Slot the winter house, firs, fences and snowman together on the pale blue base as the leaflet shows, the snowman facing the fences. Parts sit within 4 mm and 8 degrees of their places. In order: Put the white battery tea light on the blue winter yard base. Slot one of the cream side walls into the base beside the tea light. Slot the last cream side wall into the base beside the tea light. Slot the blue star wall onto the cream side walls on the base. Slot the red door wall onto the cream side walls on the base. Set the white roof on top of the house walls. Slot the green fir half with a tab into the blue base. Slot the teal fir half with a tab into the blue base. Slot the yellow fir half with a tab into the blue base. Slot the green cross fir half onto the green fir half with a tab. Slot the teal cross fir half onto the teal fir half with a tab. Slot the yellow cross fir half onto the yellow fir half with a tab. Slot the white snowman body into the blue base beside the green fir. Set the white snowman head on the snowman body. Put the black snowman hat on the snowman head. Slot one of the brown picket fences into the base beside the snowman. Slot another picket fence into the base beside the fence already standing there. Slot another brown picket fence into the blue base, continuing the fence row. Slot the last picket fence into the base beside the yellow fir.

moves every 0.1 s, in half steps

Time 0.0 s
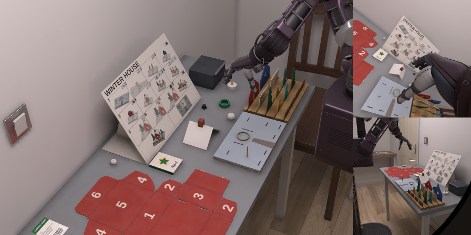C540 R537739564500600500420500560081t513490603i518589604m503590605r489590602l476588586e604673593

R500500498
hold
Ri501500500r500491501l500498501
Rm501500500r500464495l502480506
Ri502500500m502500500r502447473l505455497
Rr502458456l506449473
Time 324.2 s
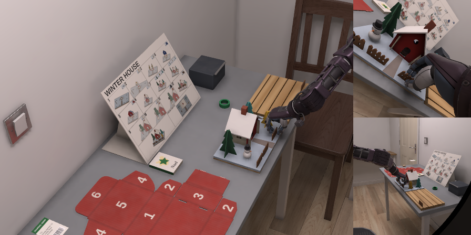C540 R572805587494600506414492551015t512526604i520553605m505553605r492534553l482533549e644738611

R507452509l500500501
R515446523r500500502
R525446545
R538452567
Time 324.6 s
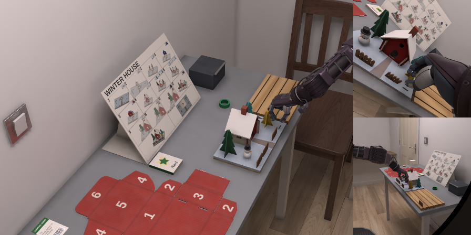C540 R576795594494600506414492551015t512526604i520553605m505553605r492534555l482533550e652733613

R547466583500498500500
R552478592498498500500
R553488596
R553494598
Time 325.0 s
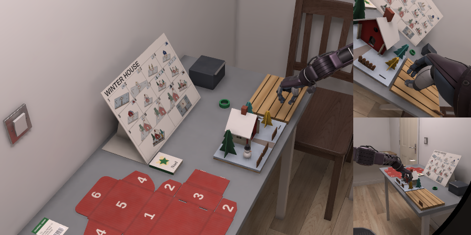C540 R586791612494600505414492550015t512526604i520553605m505553605r492534555l482533550e671732613

R555498598500498500500
R553498596
R553498596500498500500
R553500596
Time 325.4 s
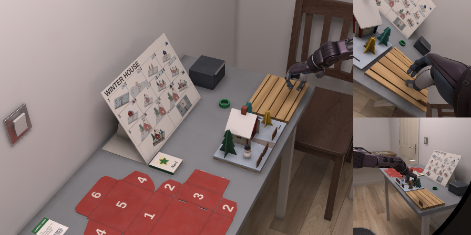C540 R597791632494600504413493549015t512526604i520553605m505553605r492534555l482533550e684733610

R553502596500498500500
R555506598
R550512591
R545518582
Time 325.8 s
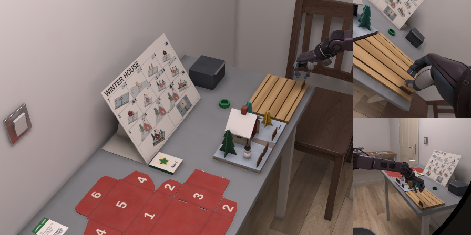C540 R608793652493600503413493549015t512526604i520553605m505553605r492534555l482533550e688733608

R534526562500498498500
R522536538
R511538518
R503530507
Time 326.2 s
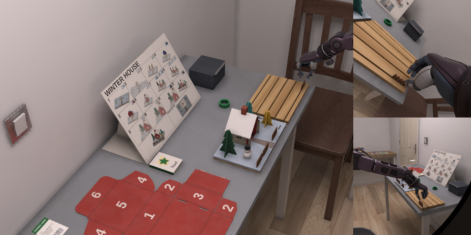C540 R613800660494600503412493548015t512526604i520553605m505553605r492534555l482533550e685734609

R500520498
hold
hold
hold
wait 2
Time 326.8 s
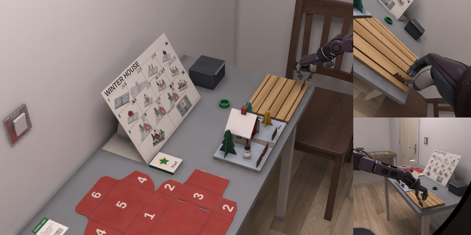C540 R613801660494600503412493548015t512526604i520553605m505553605r492534555l482533550e684735610

R500506498
R500514498
R498522498
R499528496
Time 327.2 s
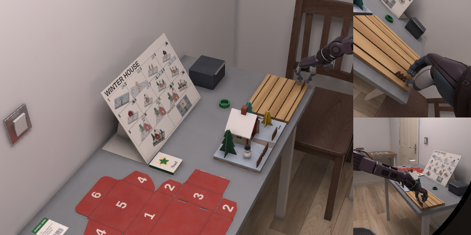C540 R613805660494600503412493548015t512526604i520553605m505553605r492534555l482533550e683735610

R499524496
R500514498
R498506498
hold
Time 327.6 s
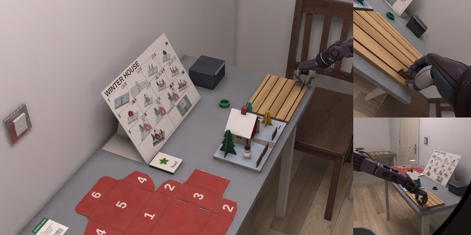C540 R612808660494600503412493548015t512526604i520553605m505553605r492534555l482533550e682736610

hold
Rt500505500i500495500m500495500
hold
Ri500494500m500495500
Rt500504500i500494500m500495500
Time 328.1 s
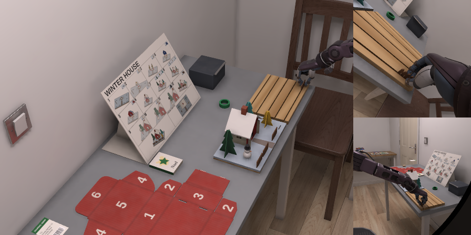C540 R612808660494600503412493548006t512530604i520548606m505548605r492534555l482533550e682736610

Rt500504500i500494500m500495500
Rt500504500i500495499m500495499
Rt501502499i499497499m500499499
R501498496t501507497i499496498m500498498r500500499l501500499
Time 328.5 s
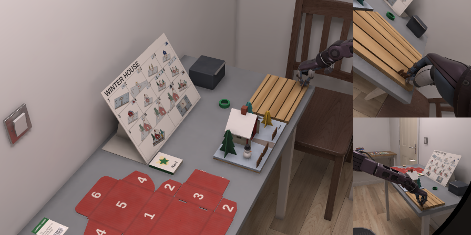C540 R612808660494600503412493548000t512531605i520544606m505545606r492534555l482533550e682736610

Rt502512495i498494497m500496497r500500497l501500498
Rm500495497
Rt501511496l501500498
Rm499495498r500500498l500500498
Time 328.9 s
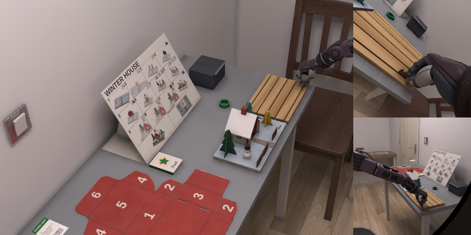C540 R613808660494600503412493548000t513533604i520544605m506544605r492534552l483533548e682736610

Rr500500498l500500498
R500494498r500500498l500500498
R500488498
R498478498r500500498l500500498
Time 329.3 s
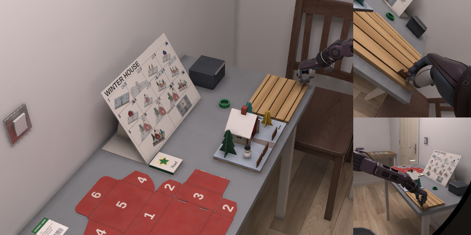C540 R613807660494600503412493548000t512533604i520544605m505544605r492534550l482533545e682736610

R499472496
R499472496
R501478496r499501498l500501499
R500486498
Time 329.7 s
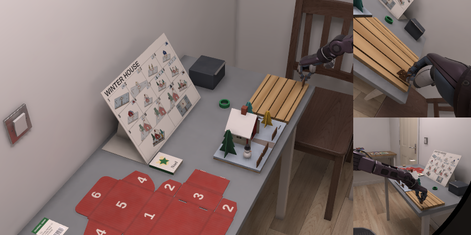C540 R613802660494600503412493548000t512533604i520544605m505544605r492534548l482534544e684735610

hold
hold
R498500498
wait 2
R497494491
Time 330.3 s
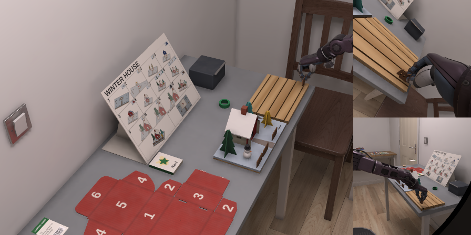C540 R613802660494600503412493548000t512533604i520544605m505545605r491535548l482534543e684735610

R492488485
R484484473
R477486458
R467488440
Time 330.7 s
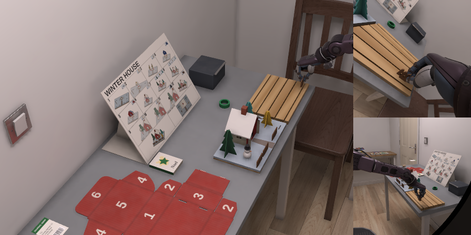C540 R609799654494600504412493548000t512533604i520544605m505545605r491535548l482534543e686735609

R459488426
R453490413
R448490408
R449494406
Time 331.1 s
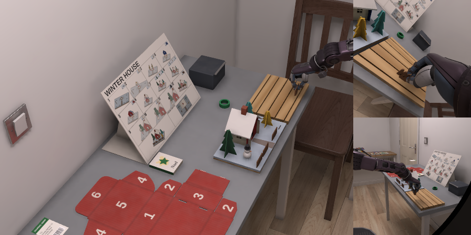C540 R600797637494600504412493548000t512533604i520544605m505545605r491535548l482534543e685734609

R447494406498502500500
R447496406e457498513
R447498404
R449498406500500498500
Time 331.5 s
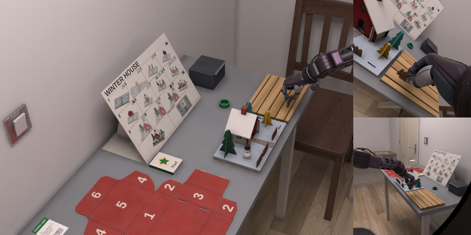C540 R589797618495600503413494549000t512533604i520544605m505545605r491535548l482534543e677734612

R450502409
R456506422
R464512435
R477520456
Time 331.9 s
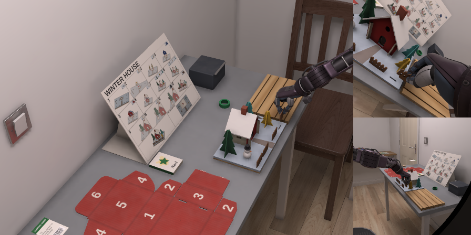C540 R581799603496600503413495549000t512533604i520544605m505545605r491535548l482534543e665736613

R486526473
R496526489e486506500
R499522496
R500512498
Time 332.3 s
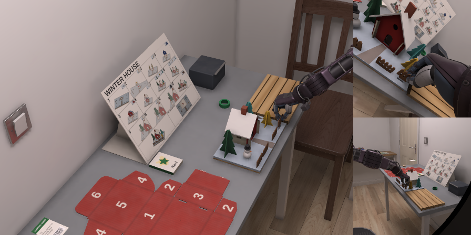C540 R579804601496600503413495549000t512533604i520544605m505545605r491535548l482534543e661738613

hold
hold
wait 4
R500504498
R500506498
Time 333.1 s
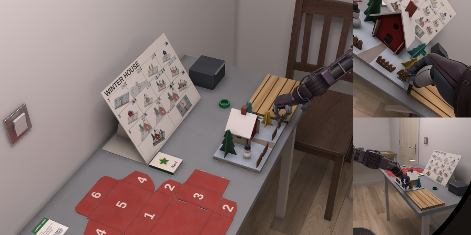C540 R580804601496600503413495549000t512533604i520544605m505545605r491535548l482534543e661738613

R498508498
R498506498
R500504498
R500504498
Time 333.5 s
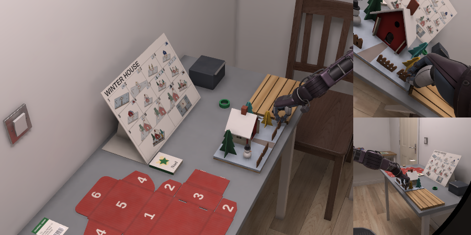C540 R579805601496600503413495549000t512533604i520544605m505545605r491535548l482534543e661739613

R500506498
R500506498
R500506498
R500506498
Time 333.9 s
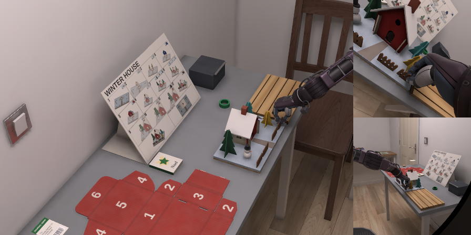C540 R579807601496600503413495549000t512533604i520544605m505545605r491535548l482534543e660740613

R500506498
hold
hold
hold
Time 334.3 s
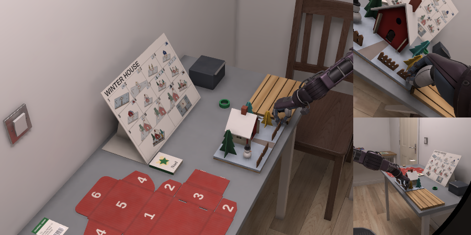C540 R579808601496600503413494549000t512533604i520544605m505544605r491535548l482534543e660740613

hold
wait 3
Rt500505498i500497499m500498499r500501500
Rt499500500i500499500m500499500r500500499
Rt500498500i500502500m500502500r500499500
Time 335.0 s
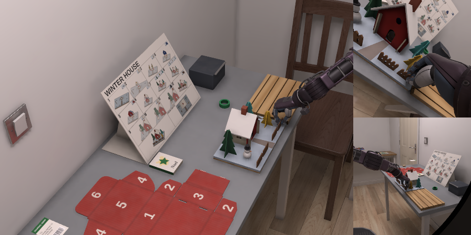C540 R580808601496600503413495549000t512532604i520545606m505545605r491535547l482534543e660740613

Rt500496500i500504500m500504500r500499500
Rt500494500i500509500m500508500r500500501l500500501
R500500498t501495500i500507500m500506500r500499503l501498502
Rt501498500r500500506l500499504
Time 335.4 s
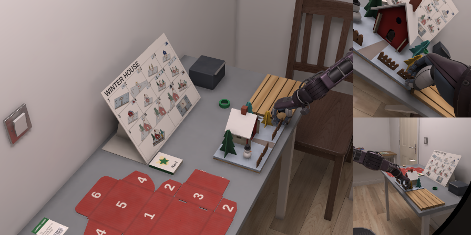C540 R580808601496600503413495549013t512527604i520552605m505552605r492534549l482533544e660740613

Rr500500505
R500496498r500500503l500500502
R500490498r500500502l501500501
R500480498r500500502l501500501
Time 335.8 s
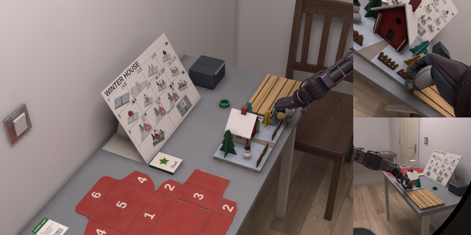C540 R580807601496600503413495549014t513527604i520553605m505552605r492534554l482533548e661740613

R500466498t500499500l500500501
R501452496l500500501
R501436496l500500501
R505424495l500500501
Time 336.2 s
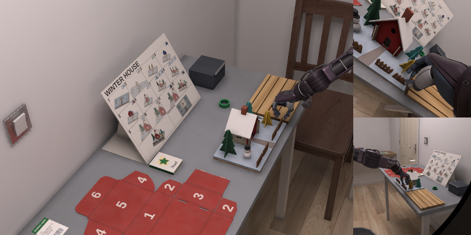C540 R580798601495600503413494549015t513526604i520553605m505552605r492534555l482533549e663736613

R509414493e520466501
R513412492e523466498
R516420488e525472498
R518434487e525480498
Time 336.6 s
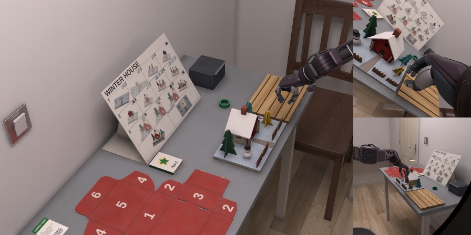C540 R582781600495600503413494549015t513526604i520553605m505552605r492534555l482533550e667730613

R518450487e519484497
R516464488
R511478492
R507488495
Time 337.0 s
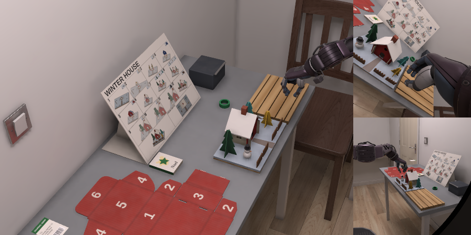C540 R586773598495600503413494549015t513526604i520553605m505552605r492534555l482533550e670728613

R503496496
hold
hold
hold
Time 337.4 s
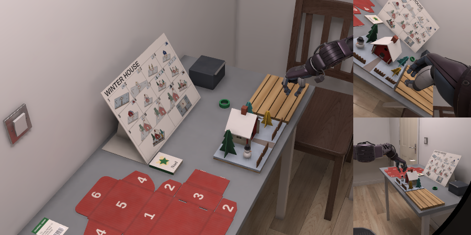C540 R586773598496600503413495549015t513526604i520553605m505552605r492534555l482533550e671728613

hold
hold
hold
hold
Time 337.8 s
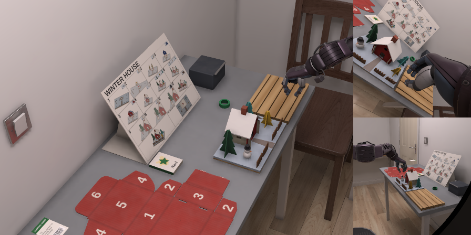C540 R586773598496600503413495549015t513526604i520553605m505552605r492534555l482533550e671728613

done
